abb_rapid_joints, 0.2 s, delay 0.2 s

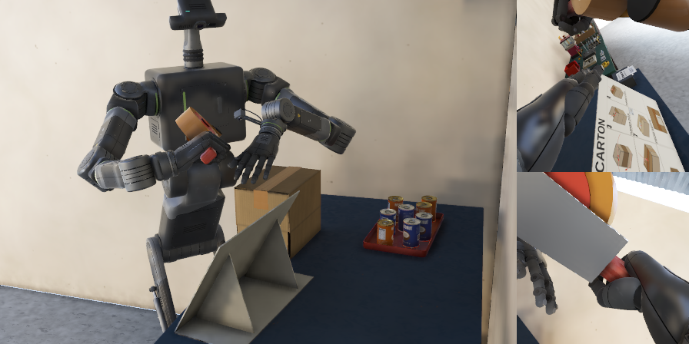R joints 62 31 -35 56 142 -73 -83, 593 -138 1201, 18 87 -46, -1 47 88, 0, tips 38 65 101, 21 41 66, 5 40 65, -9 36 62, -23 34 59. L joints 63 25 -58 109 52 -67 33, 474 -41 1090, 7 -27 -96, -73 64 -23, 29, tips 56 -104 74, 27 -143 97, 4 -153 102, -18 -145 98, -40 -122 85. Torso joints 379. Base. Camera 1836 -669 1592, -86 41 -30, 44 90 -4
T_ROB_R: MoveAbsJ [62.0,30.6,-34.8,55.9,141.9,-73.0,-82.6], vmax, fine, tool0;
T_ROB_R: g_MoveTo 0.0;
T_ROB_R: Set_thumb [37.6,65.4,101.5];
T_ROB_R: Set_index [20.5,40.8,65.8];
T_ROB_R: Set_middle [5.4,39.9,64.9];
T_ROB_R: Set_ring [-9.4,35.7,61.6];
T_ROB_R: Set_little [-22.8,34.0,59.1];
T_ROB_L: MoveAbsJ [62.6,25.2,-57.6,109.0,52.2,-67.1,32.5], vmax, fine, tool0;
T_ROB_L: g_MoveTo 29.2;
T_ROB_L: Set_thumb [55.8,-104.0,74.1];
T_ROB_L: Set_index [27.1,-143.3,97.0];
T_ROB_L: Set_middle [4.3,-153.1,101.9];
T_ROB_L: Set_ring [-17.8,-145.2,97.6];
T_ROB_L: Set_little [-40.0,-122.5,85.4];
Set_torso [378.8];
Set_base [0.0,0.0,0.0];

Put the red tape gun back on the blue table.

T_ROB_R: MoveAbsJ [62.2,30.9,-35.1,56.2,141.8,-72.8,-81.6], vmax, fine, tool0;
T_ROB_R: Set_thumb [33.5,74.0,96.7];
T_ROB_R: Set_index [21.4,44.8,54.7];
T_ROB_R: Set_middle [5.7,46.7,57.0];
T_ROB_R: Set_ring [-10.4,40.7,50.7];
T_ROB_R: Set_little [-22.3,39.3,44.4];
T_ROB_L: MoveAbsJ [62.5,25.3,-57.6,109.1,52.2,-67.1,32.6], vmax, fine, tool0;
T_ROB_L: g_MoveTo 29.3;
T_ROB_L: Set_thumb [55.9,-104.4,74.3];
T_ROB_L: Set_index [26.7,-143.4,96.8];
T_ROB_L: Set_middle [3.9,-152.9,101.5];
T_ROB_L: Set_ring [-17.8,-145.2,97.7];
T_ROB_L: Set_little [-40.0,-122.5,85.5];
Set_base [-0.4,0.1,0.0];
